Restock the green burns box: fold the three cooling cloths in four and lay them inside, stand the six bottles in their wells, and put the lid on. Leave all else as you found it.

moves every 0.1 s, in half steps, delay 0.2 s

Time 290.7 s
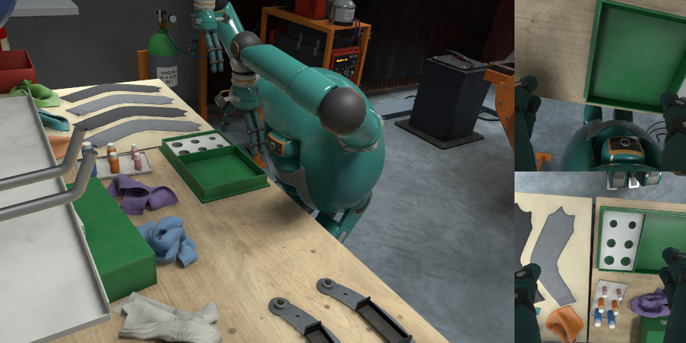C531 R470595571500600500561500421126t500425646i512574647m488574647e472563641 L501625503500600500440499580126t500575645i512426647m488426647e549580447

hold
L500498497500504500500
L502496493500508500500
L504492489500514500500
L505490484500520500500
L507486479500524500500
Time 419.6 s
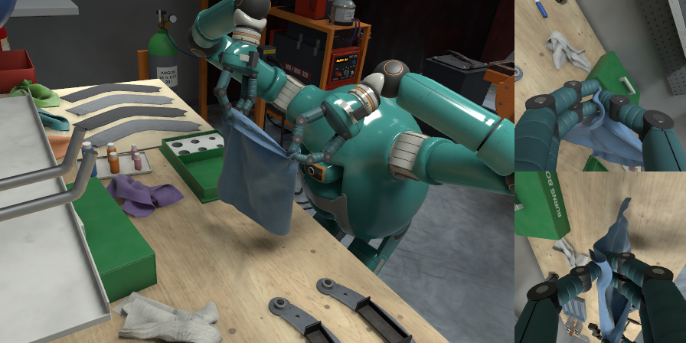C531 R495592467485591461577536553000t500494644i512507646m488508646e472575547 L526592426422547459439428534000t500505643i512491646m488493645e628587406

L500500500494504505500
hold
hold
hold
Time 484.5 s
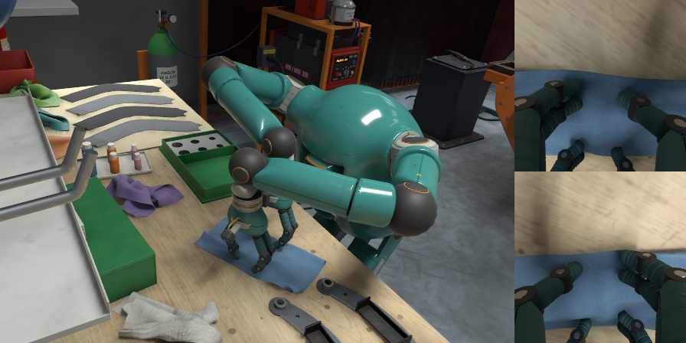C531 R520659447499600494584497445037t500473645i512527646m488527646e485589515 L507660427505600503417503555037t500527645i512473646m488474646e575606403

Rt500511497i500490498m500491498 L500506500t500489497i500509498m500509498
Rt500508498i500493499m500493499 Lt500492498i500508499m500508499
R499502498t500504500 L500504500
R499504498t500501501m500498500 L500506500t500500501i500502501m500502500
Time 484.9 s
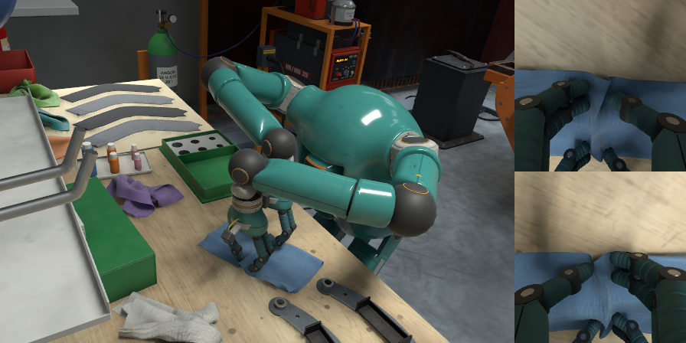C531 R520660447500600494584497445015t500485642i512517644m488518644e485589515 L507660427506600503417503555015t500515642i512483644m488483645e575607403

R500506500t500498502i500500501m500500501 Lt500502502i500499501m500499501
R500506500t500497502i500501501m500502501 Lt500504503i500498502
Rt500496502m500502501 L500506500m500498502
Rt500496502i500502501m500502501
Lm500498501
Rt500495502i500503501m500502501 Lt500504502i500497502m500497501
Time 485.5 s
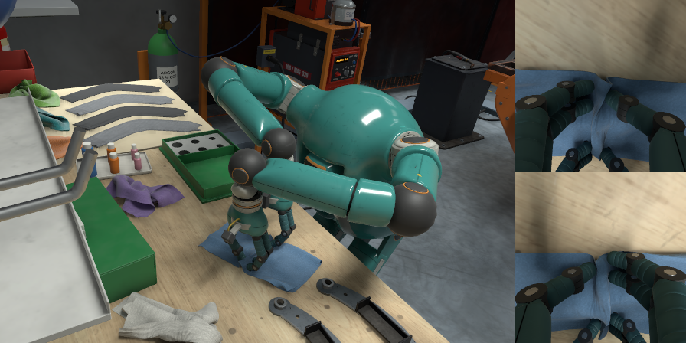C531 R521660447500600494583496445011t500487642i512515645m488516645e485589515 L507660427505600503417503555011t500514643i512486644m488485645e575607403

Rt500493503i500504502m500503501 Lt500506502i500495502m500495501
R498504501t500492503i500504502 L500506500t500507502i500494502
Rt500492503i500504502m500503501 Lt500507502i500494502m500495501
Rt500492503i500504502 Lt500507502i500494502m500496501
Rt500496502i500501501 Lt500502501i500498501m500499501
Rt500503500i500497499m500496499 Lt500496500i500502500m500503500
Rt500508498i500492498m500492498 L500506500t500491497i500506498m500507498
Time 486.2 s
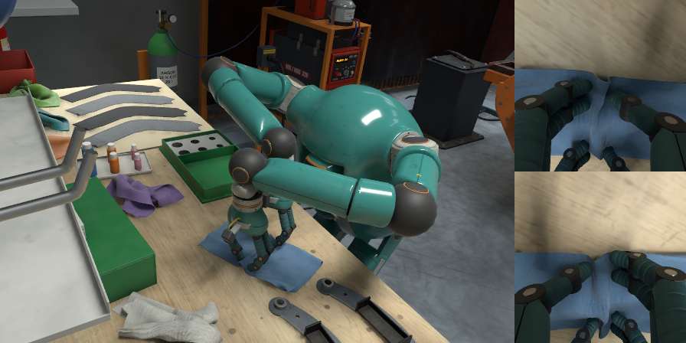C531 R521659447500600493584496445019t500483644i512518646m488519646e485589515 L507660427505600503417503555019t500518644i512483646m488481646e575607403

R499506498t500510496i500491497m500490497 Lt500489496i500508498m500509497
Rt500509497i500492498m500492498 Lt500490496i500508498m500508497
R500504500t500507497i500493498m500494498 Lm500506499
Rt500506499 L500504500i500504500
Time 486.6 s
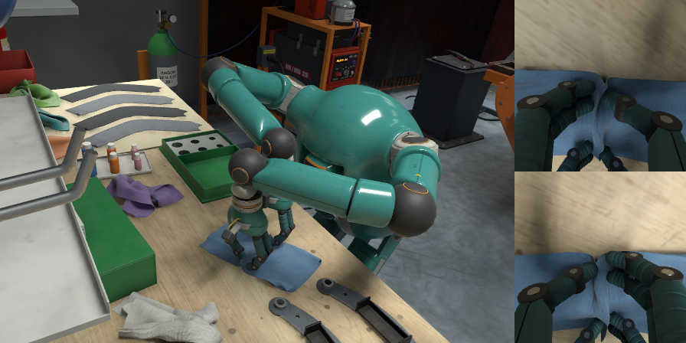C531 R520660447500600494584497445007t500489642i512513645m488513645e485589515 L508660427506600503417503555004t500509642i512488644m488488644e575607403

Rt500503499m500497499 Lt500498500i500502500m500503500
R500504500t500500501i500498500m500499500 L499506498t500499501i500501501m500501500
R500506500t500498501i500499500m500501501 Lt500501502i500499501m500500501
Rt500497502i500501501m500502501 Lt500502502m500499501
Rt500496502m500502501 Lt500503501i500498501m500499501
Rt500499501i500500501m500500501 Lt500500501i500500501m500501500
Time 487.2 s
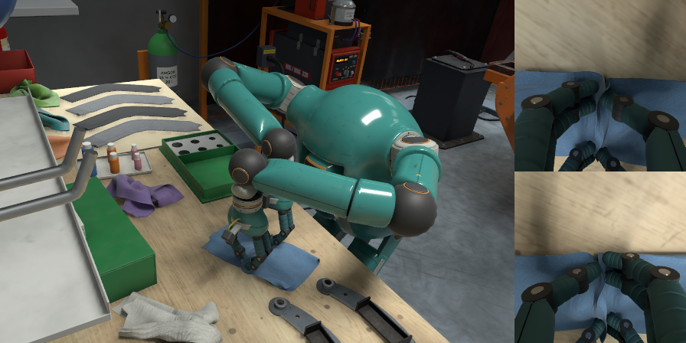C531 R521660447500600493583496445002t500491643i512510644m488511645e485589515 L508660427505600503417503555002t500509643i512490644m488489645e575607403

Rt500503499i500497499m500497499 Lt500499500i500501501m500502500
Rt500507497i500494498m500494498 Lt500496499i500503500m500503499
Rm500494498 Lt500492497i500506499m500506498
Rt500506498 L500506500i500506498m500507498
Li500506498
L499506498t500493497i500507498
Ri500494499
Lt500492496
Rm500495498 Lm500507498
Rt500507497i500493498
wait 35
R497500500 L499502498
R497494500 L499494498
R500486500m500494498 L499486498
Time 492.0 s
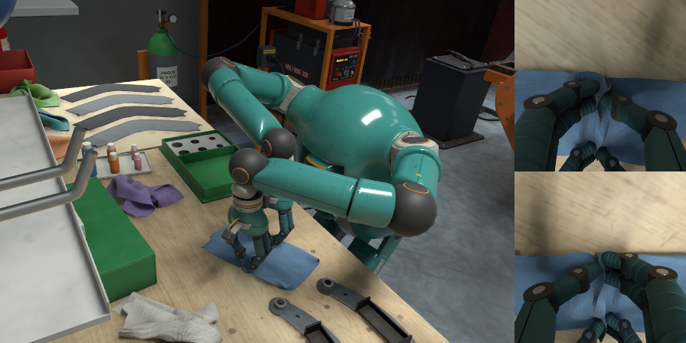C531 R521660447500600494583496445000t500493643i512509645m488509645e485589515 L508660427506600503417503555000t500508643i512491645m488491645e575607403

R500476500 L500478500
R500472500 L500470500
R500470500 L500468500
R500470500 L500468500
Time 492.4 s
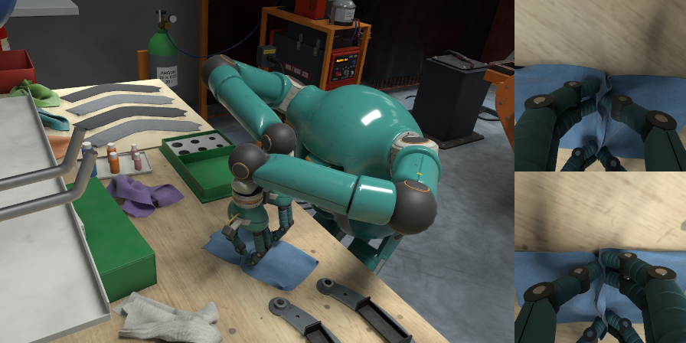C531 R520655447500600494584497445000t500493643i512508645m488508645e485587516 L508656427506600503417503555000t500508643i512492645m488491645e575605404

R500470500 L500470500
R500470500 L498468501
R500470500t500507497 L497468500
R500472500 L499472498
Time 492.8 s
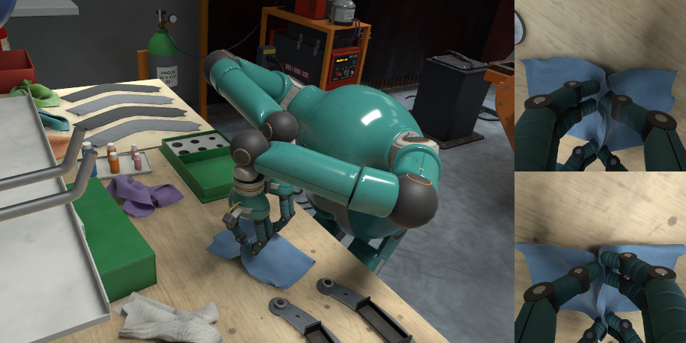C531 R520649447500600494584497445000t500493643i512508645m488508645e486584517 L508649427506600503417503555000t500508643i512492645m488491645e575602404

R500474500 L500476500
R500480500 L500482500
R500488500i500493498 L500486500
R500494500
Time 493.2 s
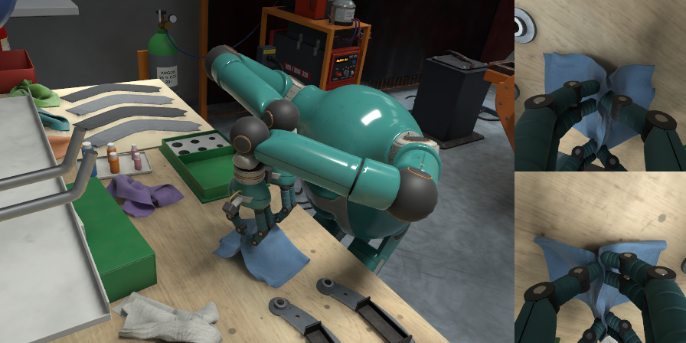C531 R520643447500600494584497445000t500493643i512508645m488508645e487582517 L507643427505600503417503555000t500508643i512492645m488491645e575600405

hold
Rm500494498
Rt500508497
R500498500 L500498500
R500490500500498500500i500493497 L500490500500498500500
R498478501m500494498 L500478500500496500500
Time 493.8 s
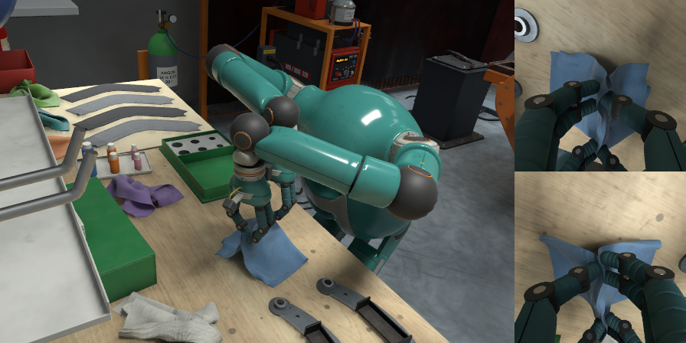C531 R520642447500600494584497445000t500493643i512508645m488508645e487581517 L508642427506600503417503555000t500508643i512492645m488491645e574599405

R498464504500496500500t500508496m500493498 L500464503500494500500
R498454507500492500500 L499452506500492500500e501466512
R496450511500492500500i500492497 L501448507500492500500e505450516
R495448514500492500500t500509496 L502448509500490500500e503452518
